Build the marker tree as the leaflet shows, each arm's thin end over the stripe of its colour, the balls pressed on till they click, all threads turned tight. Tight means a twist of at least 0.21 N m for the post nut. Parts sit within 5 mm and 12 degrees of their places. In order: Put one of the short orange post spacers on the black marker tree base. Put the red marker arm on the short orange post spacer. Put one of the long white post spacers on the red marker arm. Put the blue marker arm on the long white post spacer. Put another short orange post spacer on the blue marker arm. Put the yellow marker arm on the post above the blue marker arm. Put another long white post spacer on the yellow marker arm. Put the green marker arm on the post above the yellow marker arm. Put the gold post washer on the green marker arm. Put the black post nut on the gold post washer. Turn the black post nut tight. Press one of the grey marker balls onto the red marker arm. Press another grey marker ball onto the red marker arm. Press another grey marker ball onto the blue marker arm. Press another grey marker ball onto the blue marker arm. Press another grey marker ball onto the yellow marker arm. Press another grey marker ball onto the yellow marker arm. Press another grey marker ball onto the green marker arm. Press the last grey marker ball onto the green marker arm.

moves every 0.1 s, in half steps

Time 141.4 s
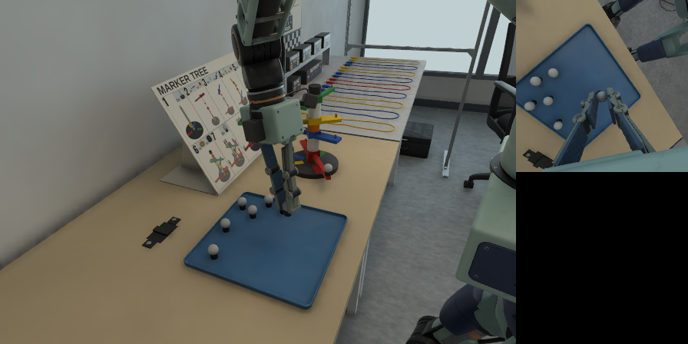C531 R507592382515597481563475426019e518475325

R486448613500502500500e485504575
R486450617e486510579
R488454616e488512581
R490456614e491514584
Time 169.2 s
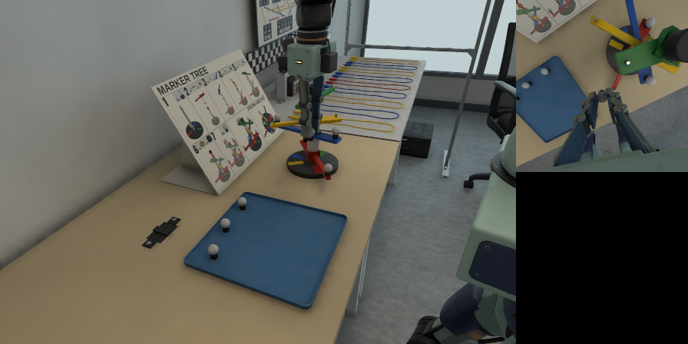C531 R527578432499600499564501577019e542453366

R582450589500466498500
R571458592500468498500
R554472589500470500500
R537488578502474500500
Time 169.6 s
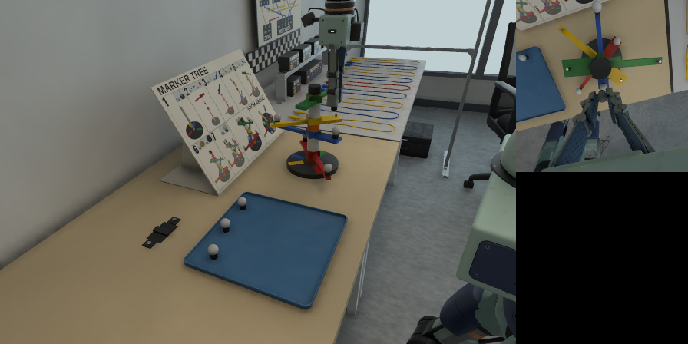C531 R542569452500600498543502590019e550453378

R520510558502482500500
R508528536502490500500e491526531
R501532516
R499526506502498500500
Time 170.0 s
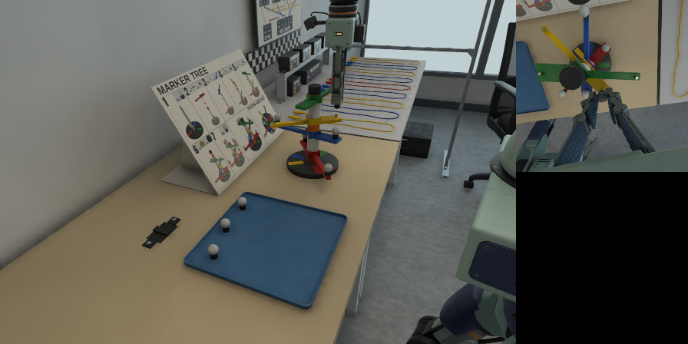C531 R545573461500600499534501594019e549459386

R500512500
hold
hold
hold
R500502500
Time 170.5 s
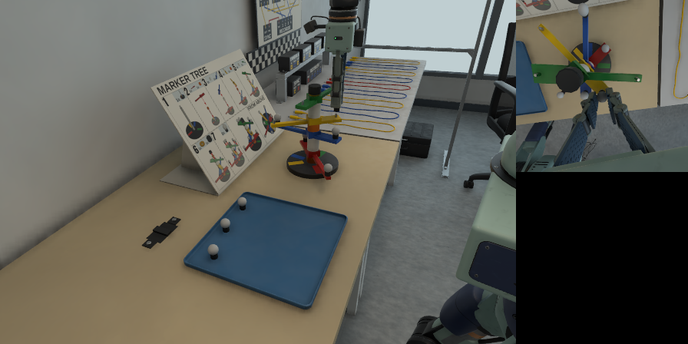C531 R545575461499600499534501594019e549459387

R500506500
R500510500
R500510498
R500510498
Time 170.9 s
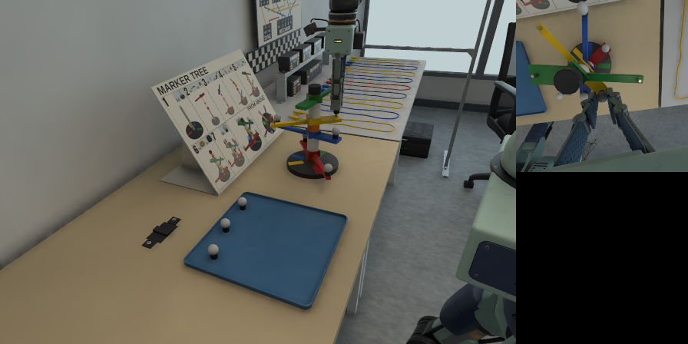C531 R545577461499600499534501594019e549460387

R500512500
R500512500
R500510500
R500508500
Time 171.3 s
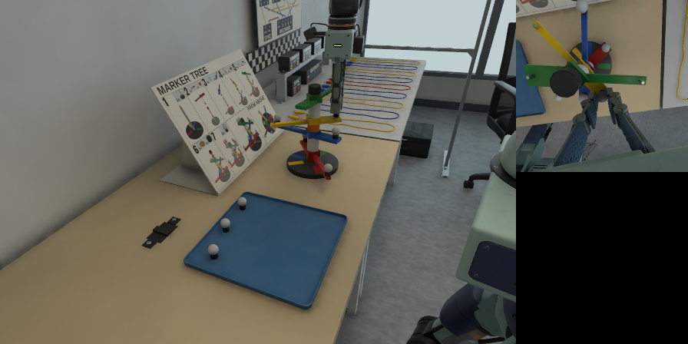C531 R545579461499600499534501594019e548461388

R500508500
R500512500
R500516500
R500518500
